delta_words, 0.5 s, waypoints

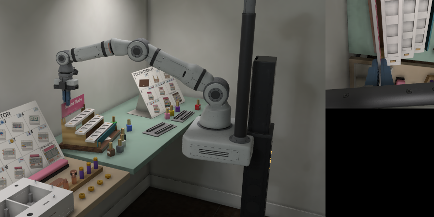R -469 588 1866, -1 100 -7, 97 0 -23, 4. Camera 807, 0 31 95, 100 -1 0

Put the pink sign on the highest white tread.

R right 1 down 5 away 3 tipaway 0 close 4
